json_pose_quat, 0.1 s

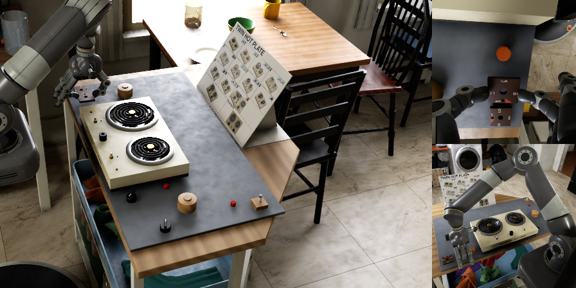R 417 363 902, -5 1 -100, -100 7 5, 46, tips 0 -37 159, 30 103 173, 0 33 160, -30 99 175. Base. Camera -41 -1405 2050, 40 70 -59, 89 -45 8
{"arm": {"position": [0.417, 0.363, 0.902], "rotation": [0.018, 0.683, -0.730, -0.021], "gripper": 0.046, "thumb": [0.000, -0.037, 0.159], "index": [0.030, 0.103, 0.173], "middle": [0.000, 0.033, 0.160], "ring": [-0.030, 0.099, 0.175]}, "base": [0.000, 0.000, 0.000]}

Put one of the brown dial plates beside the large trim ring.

{"arm": {"position": [0.417, 0.363, 0.908], "rotation": [0.019, 0.684, -0.729, -0.021], "gripper": 0.032, "thumb": [0.000, -0.032, 0.157], "index": [0.030, 0.100, 0.174], "middle": [0.000, 0.024, 0.157]}}
